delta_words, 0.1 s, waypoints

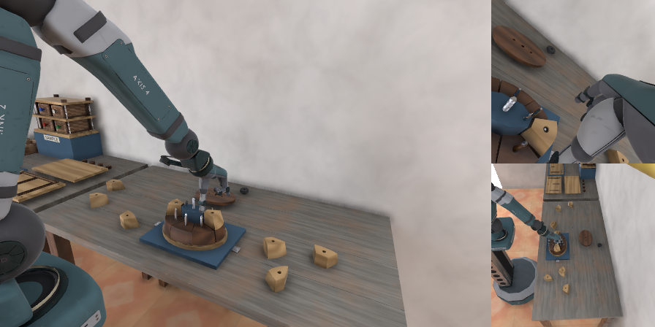R -76 359 672, 5 100 3, 59 -5 81, 69, tips 15 -10 123, 16 105 124, 6 43 78. Base. Camera 514, 1 34 94, 100 -3 0

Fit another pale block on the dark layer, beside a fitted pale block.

R right 0 tipaway 0 open 2t500499499i500501500m500500497 B500500500
